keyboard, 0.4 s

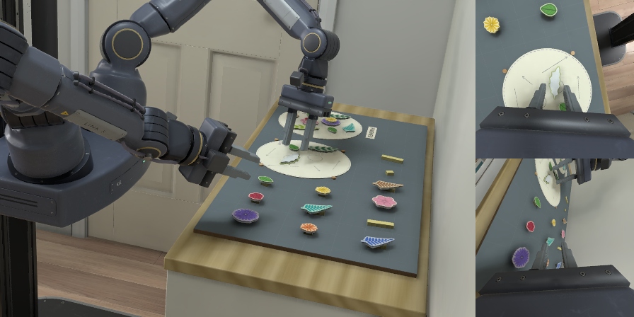R 63 542 1231, 79 41 46, 40 -91 12, 26. L 180 603 1519, -15 97 -21, -83 0 56, 35. Base. Camera 653, 3 39 92, 100 -8 0

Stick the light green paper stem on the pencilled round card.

R> d4 f5 w6 k3 l2
